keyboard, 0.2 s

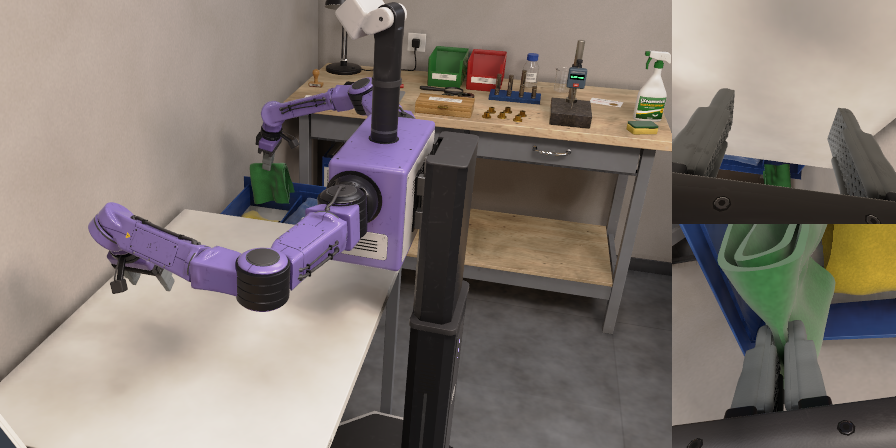R -215 946 2257, -13 96 26, -29 21 -93, 9. L -381 822 1316, 14 86 48, -96 0 29, 71. Base. Camera 1159, 1 46 89, 100 -2 0

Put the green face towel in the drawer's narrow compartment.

R> d2 f13 w7 i1 x8
